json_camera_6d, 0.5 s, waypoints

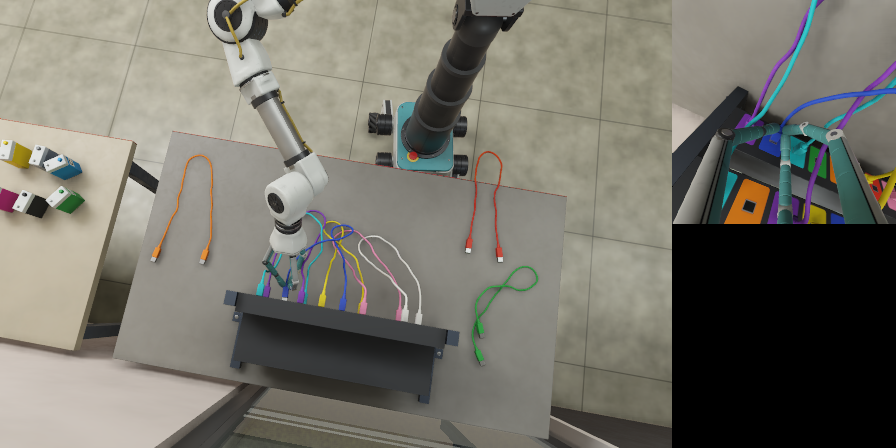R -119 152 1126, -7 73 68, 98 16 -8, 4, tips 0 -14 201, 5 1 198, -3 5 197. Base. Camera 1218, 0 -20 -98
{"arm": {"position": [-0.119, 0.152, 1.126], "rotation": [0.164, -0.665, 0.728, 0.984, 0.160, -0.076], "gripper": 0.004, "thumb": [0.000, -0.014, 0.201], "index": [0.005, 0.001, 0.198], "middle": [-0.003, 0.005, 0.197]}, "base": [0.000, 0.000, 0.000]}

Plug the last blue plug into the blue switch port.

{"arm": {"position": [-0.118, 0.157, 1.125], "rotation": [0.164, -0.665, 0.729, 0.984, 0.159, -0.077], "gripper": 0.001, "thumb": [0.000, -0.004, 0.199], "index": [0.000, 0.000, 0.196], "middle": [0.007, -0.015, 0.189]}, "base": [0.000, 0.000, 0.000]}
